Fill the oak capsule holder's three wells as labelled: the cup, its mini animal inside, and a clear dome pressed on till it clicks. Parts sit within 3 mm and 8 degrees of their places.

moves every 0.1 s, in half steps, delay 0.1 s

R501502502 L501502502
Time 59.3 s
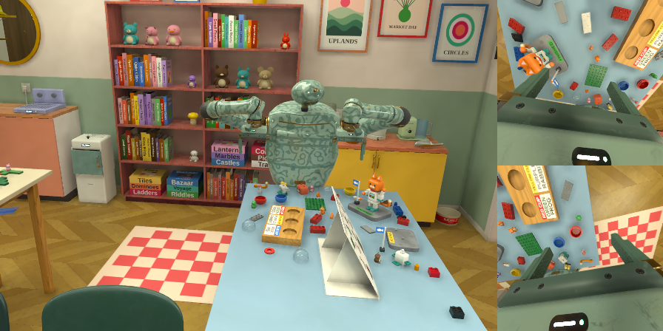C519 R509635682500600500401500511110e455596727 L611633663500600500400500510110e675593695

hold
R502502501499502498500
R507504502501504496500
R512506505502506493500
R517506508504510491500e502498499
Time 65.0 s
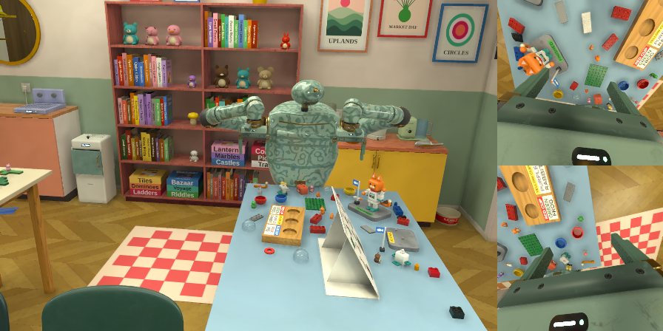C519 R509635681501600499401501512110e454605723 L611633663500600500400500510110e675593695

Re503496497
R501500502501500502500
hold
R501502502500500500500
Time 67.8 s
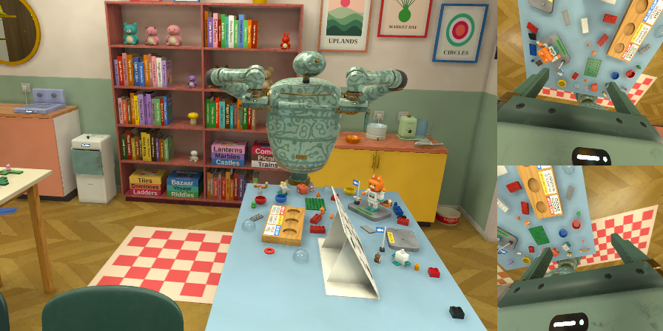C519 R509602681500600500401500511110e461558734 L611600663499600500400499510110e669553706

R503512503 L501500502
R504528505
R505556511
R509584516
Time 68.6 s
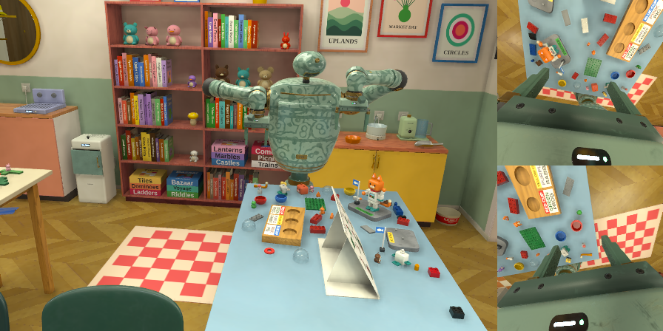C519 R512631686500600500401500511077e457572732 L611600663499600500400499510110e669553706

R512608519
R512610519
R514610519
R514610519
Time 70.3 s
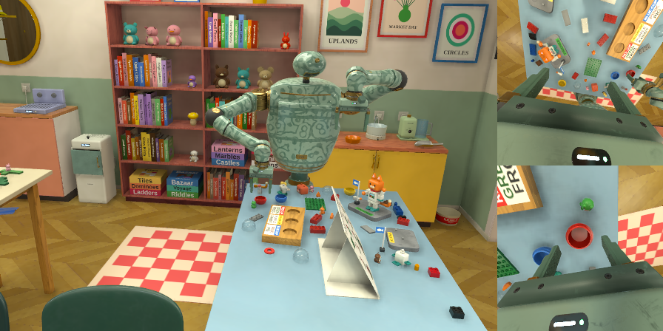C519 R519688695500600500401500511077e461604725 L611600663499600500400499510110e669553706

R500524500
R502528499
R502532499
R500530500
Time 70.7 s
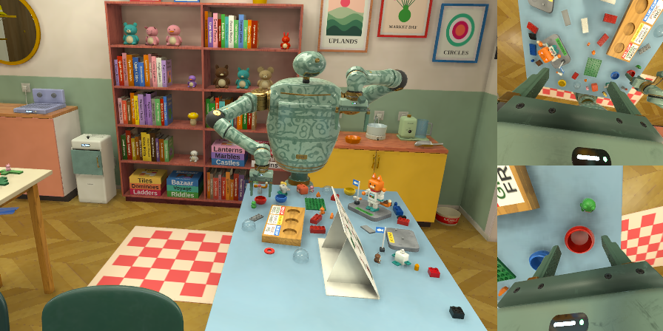C519 R519693695500600500401500511077e462606725 L611600663499600500400499510110e669553706

R501526502
R500520500
R500514500
R501508502
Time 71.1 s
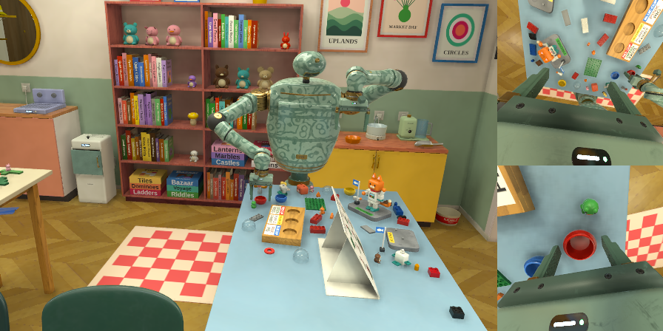C519 R519698695500600500401500511077e463609725 L611600663499600500400499510110e669553706

R500504500
hold
R500502500
R500502500500500500479
hold
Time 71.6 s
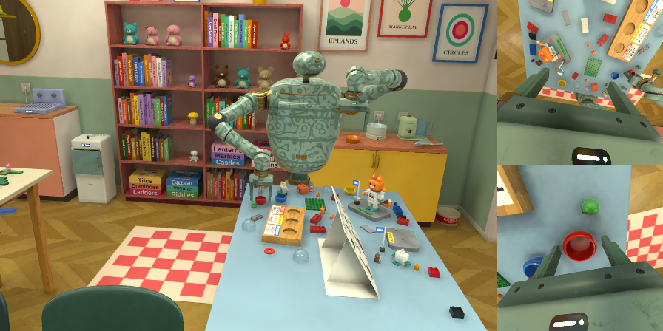C519 R519699695500600500401500511077e464610725 L611600663499600500400499510110e669553706

hold
hold
hold
R501502502500500500496
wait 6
R500504500
hold
hold
R502492499
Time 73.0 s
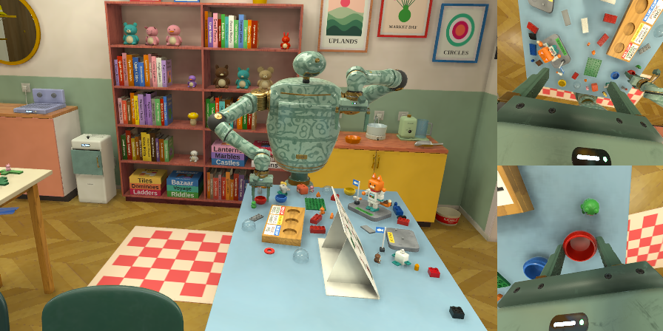C519 R519699695500600500401500511059e464610725 L611600663499600500400499510110e669553706

R505478496
R518458489
R531446478
R546442466500500500500
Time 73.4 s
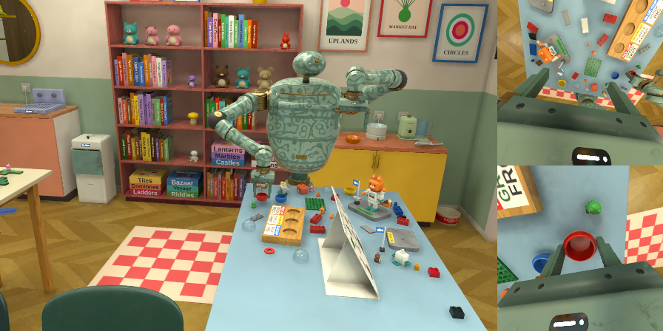C519 R522690692500600500401500511059e465606722 L611600663499600500400500510110e669553706

R560448454
R567462450
R563476453
R548488465
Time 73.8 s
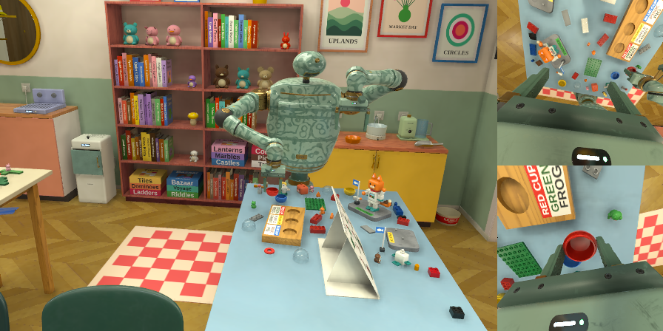C519 R535682682500600500401500511059e476602713 L611600663499600500400500510110e669553706

R531494478
R514498490
hold
R500502500
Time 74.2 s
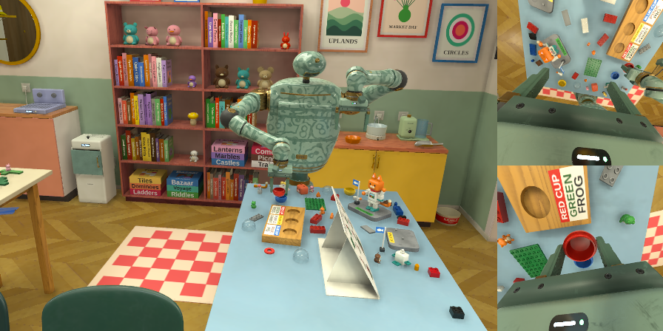C519 R539681679500600500401500511059e480602711 L611600663499600500400499510110e669553706

hold
B500501501
B498505509
B493513525
B488522542
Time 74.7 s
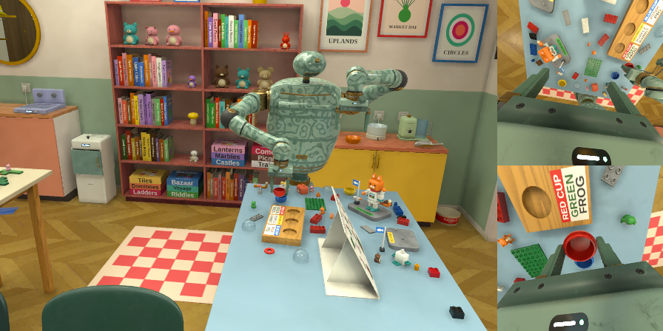C519 R542681678500600500400500509059e485602709 L614600664500600500400500508110e675553710

B484529555
B482534564
B481535566
B482533563
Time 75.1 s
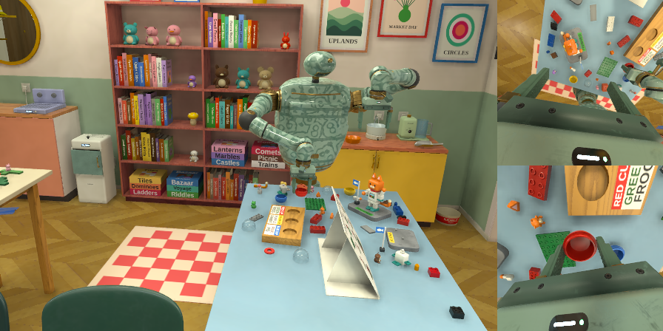C519 R575681680500600500400500492059e515602699 L649600678499600500400499491110e701553735

B484528555
B488522542
B493514525
hold
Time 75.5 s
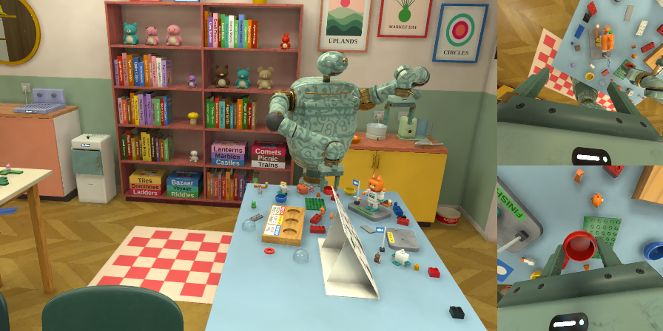C519 R603680687499600500403499478059e537602696 L676600696499600499403499476110e717553756

hold
L495502497
hold
hold
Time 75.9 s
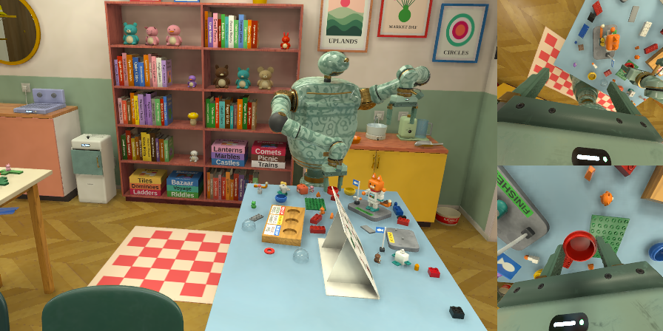C519 R603681686500600500403500477059e537602697 L676600695500600500403500476110e717553756

hold
hold
R488502493
R472502483
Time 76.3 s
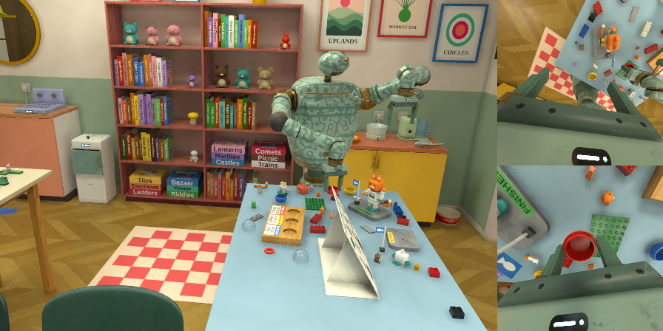C519 R604681687500600500403500477059e537602696 L677600696500600500403499476110e717553756

R447502469
R427502456
R417504449
R414504448
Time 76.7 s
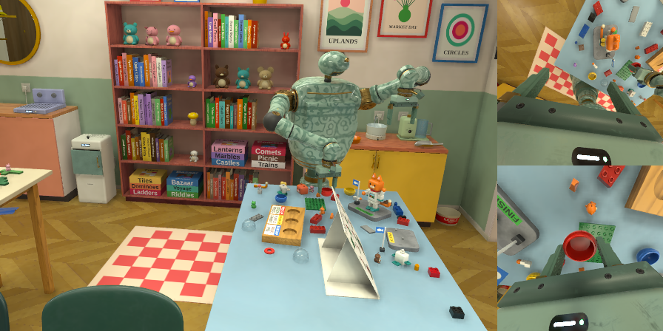C519 R594681680500600500403500477059e529601698 L677600696499600500403499476110e717553756

R412506448
R412506448
R412508448
R414512448
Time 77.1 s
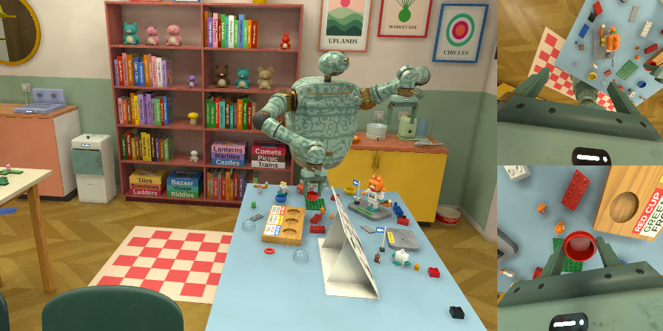C519 R575681669500600500403500477059e516602703 L677600696499600500403499476110e717553756

R422518454
R435522461
R454520472
R470516484
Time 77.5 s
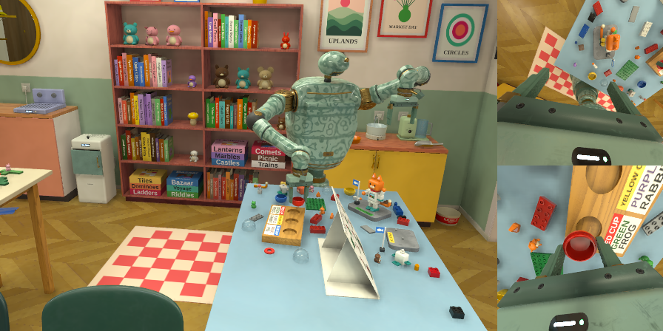C519 R558684659500600500403500477059e511603706 L677600696499600500403499476110e717553756

R488508493
R498504499
hold
hold
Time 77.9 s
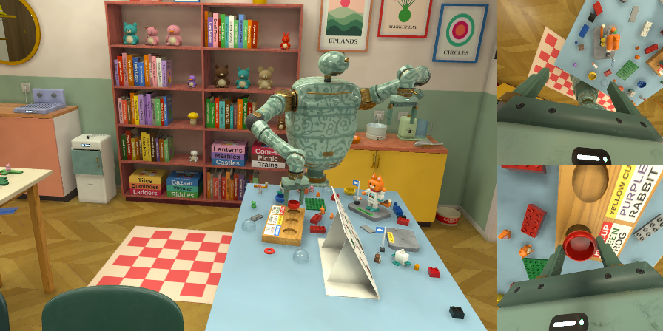C519 R555686657500600500403500477059e510605706 L677600696500600500403499476110e717553756

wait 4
R502500499
hold
hold
hold
R500508500
R500516500
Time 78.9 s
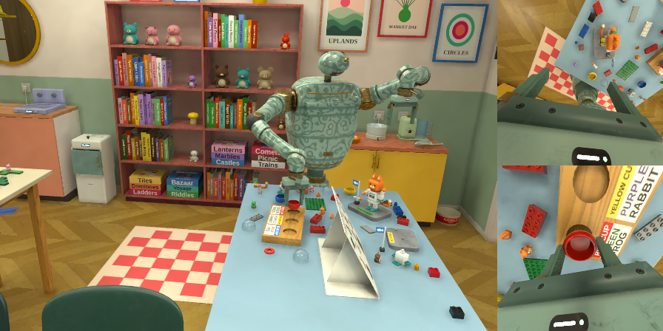C519 R555686657500600500403500477059e510605706 L677600696500600500403499476110e717553756

R502524499
R504528499
R504526499
R502520501
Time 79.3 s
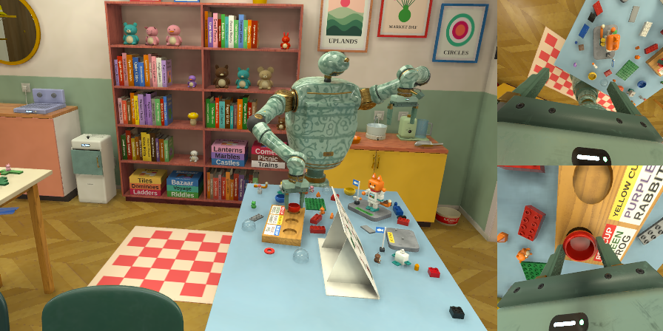C519 R555690656500600500403500477059e512607706 L677600696500600500403499476110e717553756

R501514502500500500500
R500510500
R500506500
R500506500500500500518
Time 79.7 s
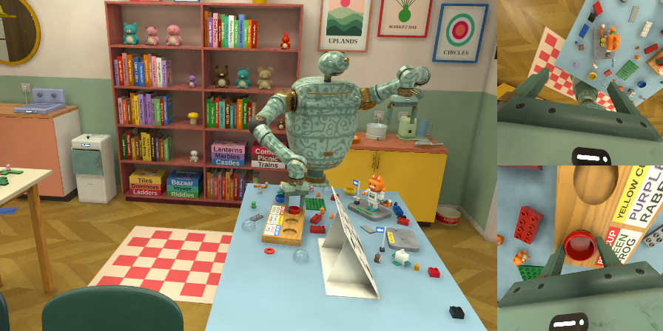C519 R556693656500600500403500477059e513609706 L677600696500600500403499476110e717553756

hold
hold
hold
hold
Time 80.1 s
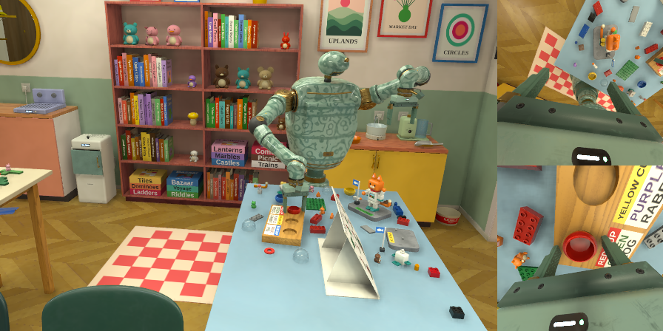C519 R556694656500600500403500477077e513609706 L677600696499600500403499476110e717553756

hold
R499488502500502500500
R493474504500506500500
R480456510500514500500
R464448519500522500500e455456517
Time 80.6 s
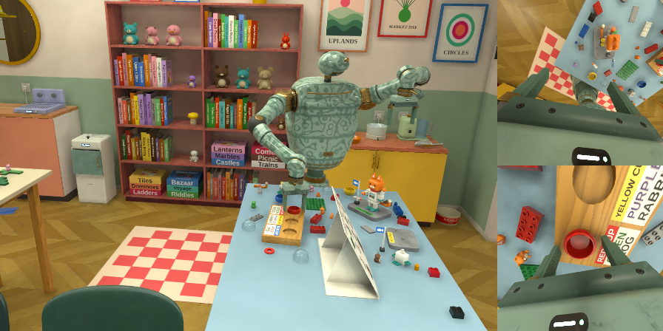C519 R555691656500600500402500479077e512607706 L677600696499600500403499476110e717553756

R442454531500528500500
R422468541500530500500
R410482549500532500500
R405494552502532499460
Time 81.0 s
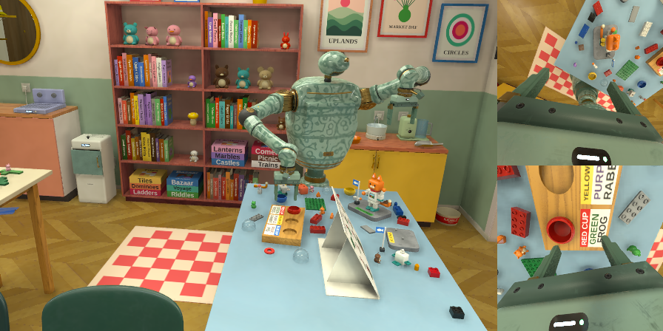C519 R544681663500600499400500498077e499600713 L677600696499600500403499476110e717553756

R403504553502532499500
R403510553501532502500
R408516549501530502500
R421520544502526499500
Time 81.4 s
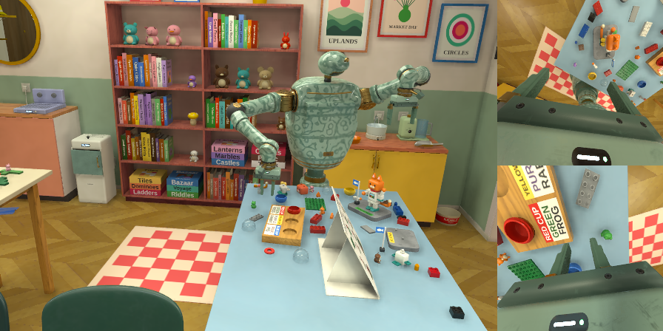C519 R523681674500600500402500522037e485597728 L677600696499600500403499476110e717553756

R442520531500520500500
R466516518501512502500
R486510508
R495506504500502500500
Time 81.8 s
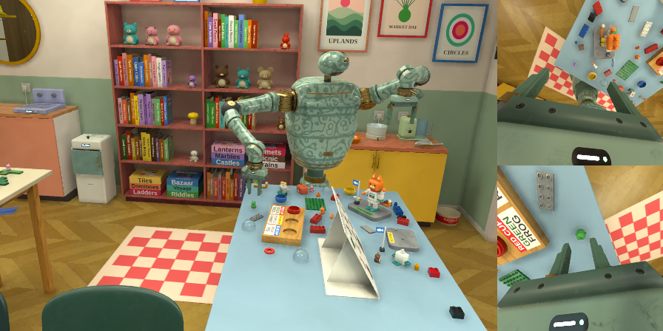C519 R510685681500600500407500537037e480597737 L676600696499600500403499476110e717553756

hold
R500502500
hold
hold
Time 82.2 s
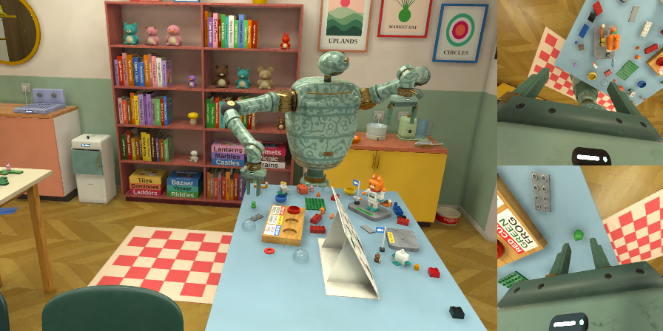C519 R510685681500600500407500537037e479597737 L676600696500600500403499476110e717553756

hold
R502510501
R502520501500502500500
R504530499500506500500
R506534498500506500500
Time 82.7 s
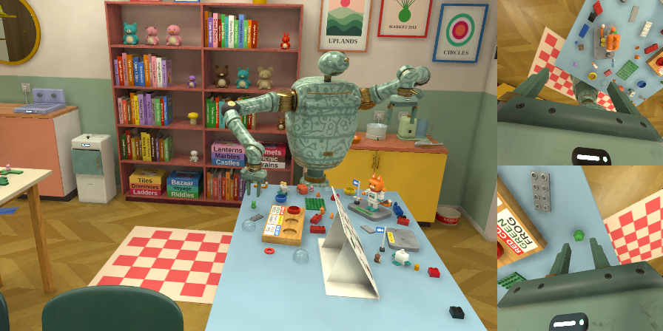C519 R510688681500600500408500538037e480598735 L677600696500600500403499476110e717553756

R504534499
R501528502500502500500
R500518500
R500512500
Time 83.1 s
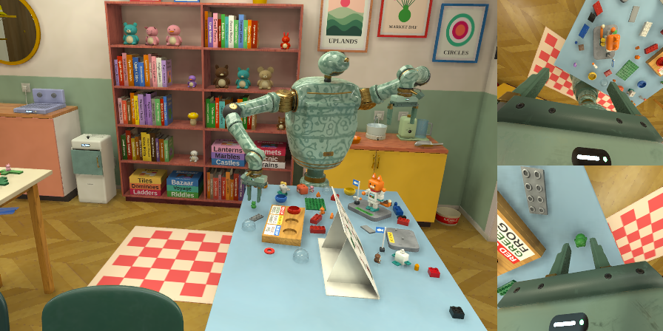C519 R511694681500600501409500541037e482600733 L677600696500600500403499476110e717553756

hold
hold
R500500500500500500477
hold
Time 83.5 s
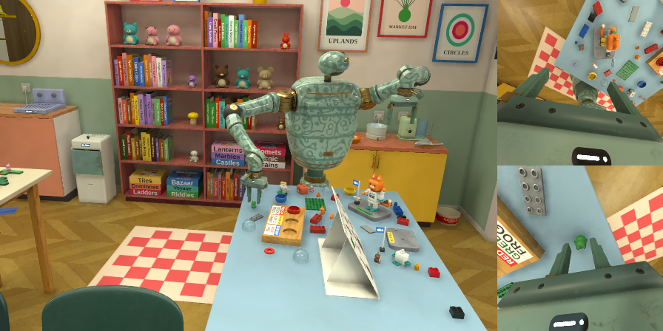C519 R511695681500600500409500541037e482600733 L677600696500600500403499476110e717553756

hold
hold
hold
R501502502500500500493
R501502502500500500504
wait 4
R502490499500492500500
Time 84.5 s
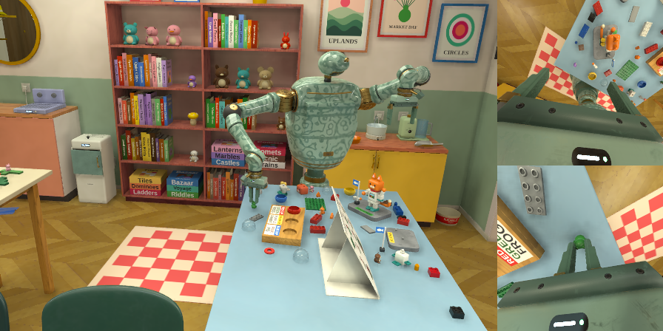C519 R511695681500600500409500541018e482600733 L677600696500600500403499476110e717553756

R503474497500480500500
R516454491500462500500
R531444485500446500500
R550448473500432500500
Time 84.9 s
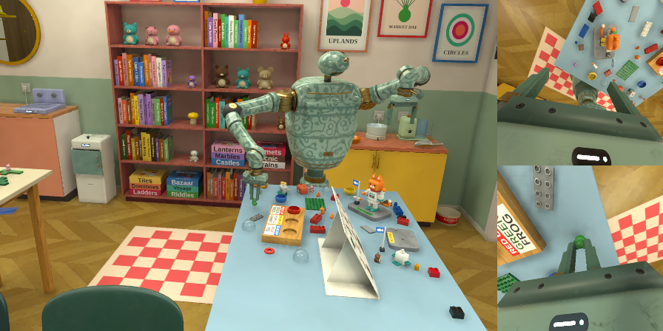C519 R513687680500600500402500521018e481598734 L676600696500600500403500476110e717553756

R563462465500424500500e526490459
R570476461500420500500
R572486461500420500500
R574496462500420500500
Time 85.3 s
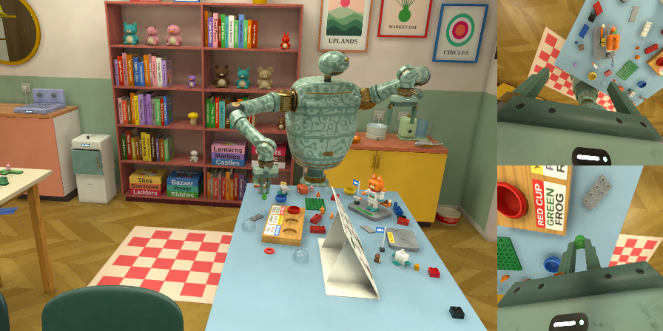C519 R525680673500600500404500472018e486597727 L677600696500600500403500476110e717552756

R578500461500420500500
R578500459500420500500
R576500459500420500500
R571502463499426498500
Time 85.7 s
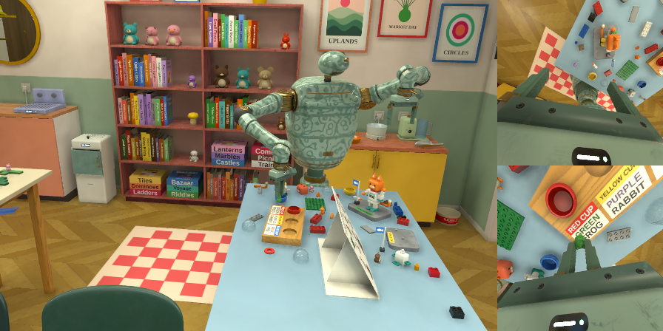C519 R541679664500600500436500423018e497600715 L677600696500600500403500476110e717552756

R561502468499436498500
R543502477500454500500
R525502486498472501500
R511502495498488501500
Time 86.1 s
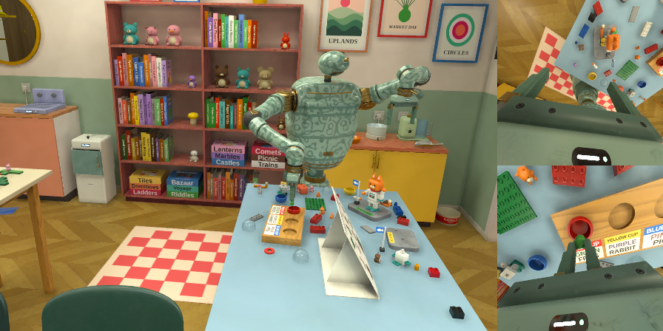C519 R555679657500600500480500402018e509603707 L677600696500600500403500476110e717552756

R504502499499496498500
hold
R498502501500500500500
hold
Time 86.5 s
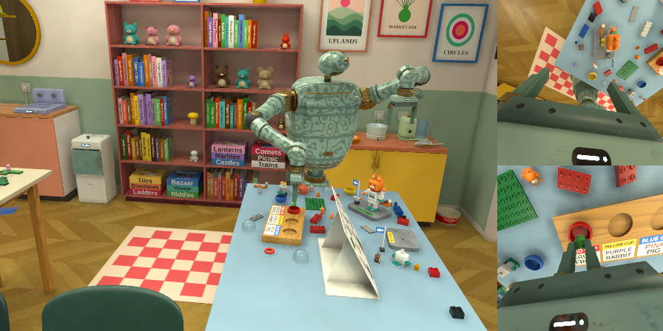C519 R555679656500600500484500401018e509603707 L677600696500600500403499476110e717553756

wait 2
R500508500
R500514500500498500500e503496497
R501522502
R501526502500498500500
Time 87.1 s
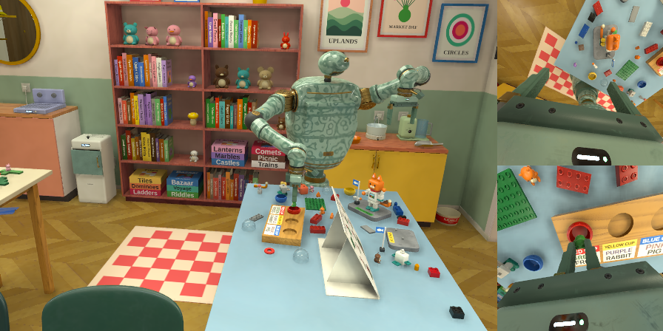C519 R555680656500600500485500401018e509603707 L677600696500600500403499476110e717553756

R501530502500498500500
R501528502500498500500
R500526500
R500520500
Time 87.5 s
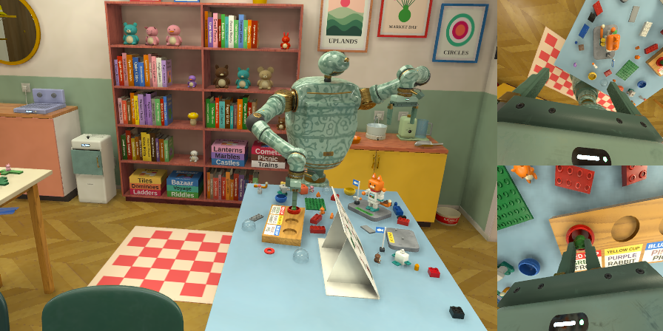C519 R555686656500600500486500401018e511606706 L677600696500600500403499476110e717553756

R501514502
R500508500
R500506500
R500506500500500500510
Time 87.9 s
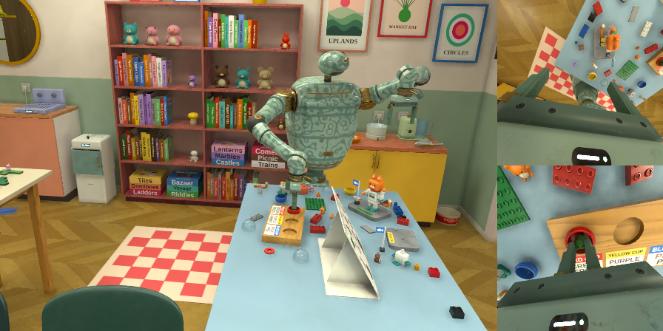C519 R555689656500600500486500401018e512607706 L677600696500600500403499476110e717553756

R501506502500500500509
hold
hold
R498500501
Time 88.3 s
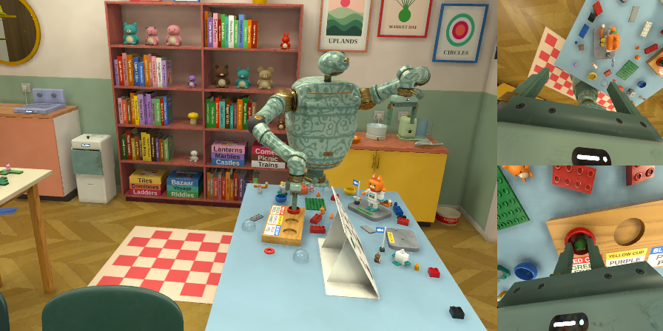C519 R556689656500600500486500401027e512608706 L677600696500600500403499476110e717553756

hold
hold
hold
R503488503
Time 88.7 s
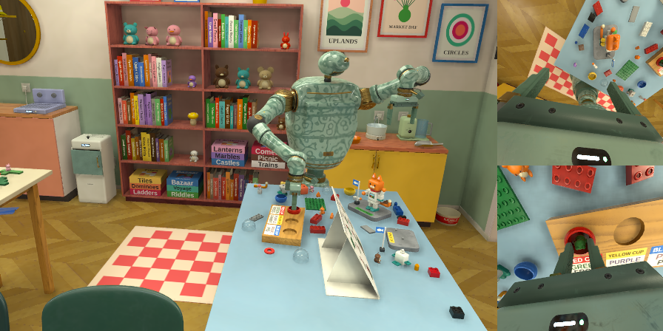C519 R555689656500600500486500401027e512608706 L677600696500600500403499476110e717553756

R510472507
R530462525500502500500
R550462544500504500500
R567470560500506500500
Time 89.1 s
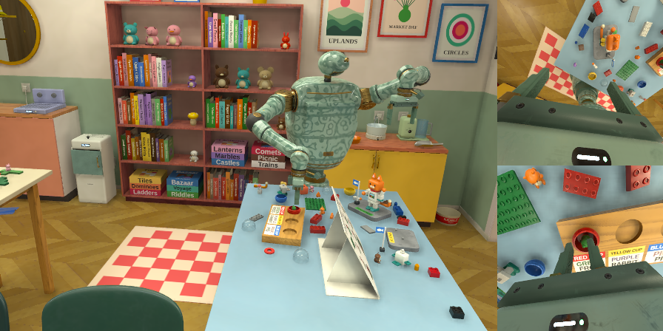C519 R562682661500600500485500401027e510604706 L677600696500600500403499476110e717553756

R577482572500508500540
R585490578500508500540
R587496579500508500531e540490478
R588502581502508499500e549492475
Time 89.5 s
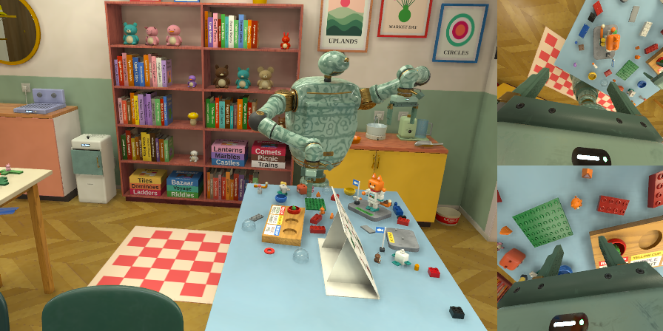C519 R577679675500600499480499402076e514603704 L677600696500600500403500476110e717553756

R588504581502508499500
R587504579502508499500
R588504581499508498500
R590506580499508498500
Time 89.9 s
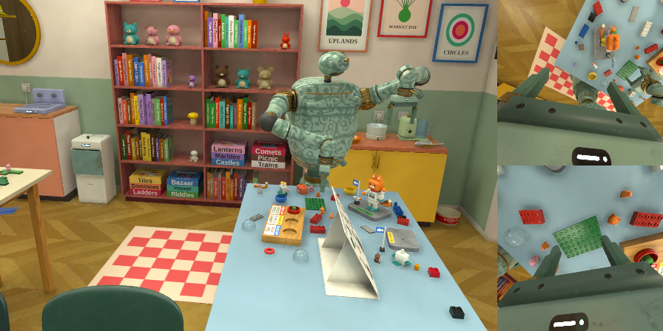C519 R595679692499600500474500403076e526602699 L677600696500600500403500476110e717553756

R588506581502508499500
R588508581502508499500
R587508579500508500500
R587512579499508498500
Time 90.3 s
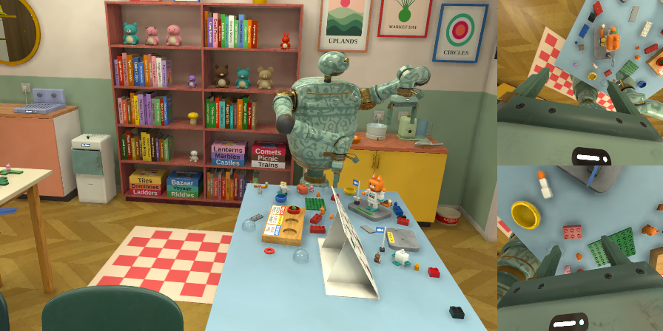C519 R615681709499600500468500405076e545604696 L677600696500600500403500476110e717553756

R583516578501508498500
R574524570502506499500
R563530559500506500500
R545526539499504498500
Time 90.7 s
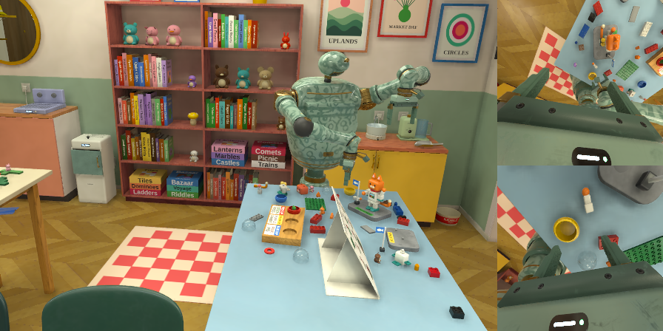C519 R632685724499600500463500407076e566608699 L677600696500600500403500476110e717553756

R526518524
R510510512
hold
hold
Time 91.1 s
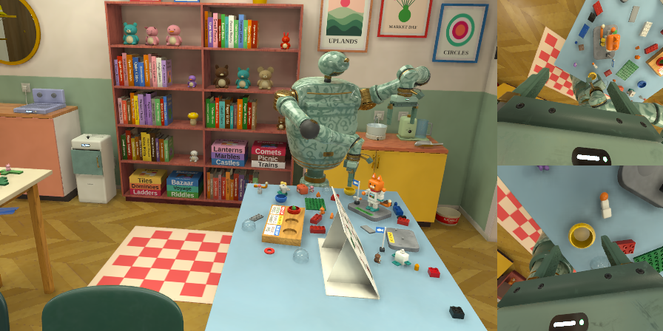C519 R637688729500600500462500408076e574611702 L677600696500600500403499476110e717553756

hold
R500502500500502500500
hold
hold
R498508501
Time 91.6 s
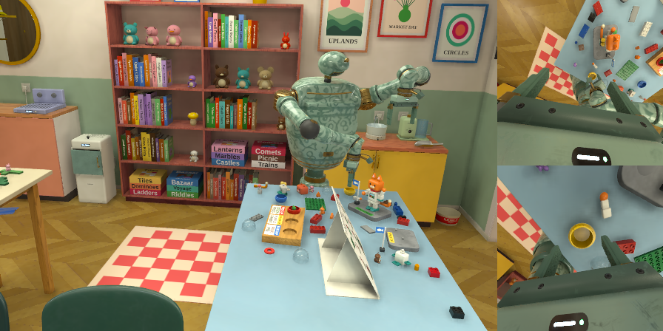C519 R637688729500600500461500408076e574611702 L677600696499600500403499476110e717553756

R498516499
R497526497
R497530497
R498532499
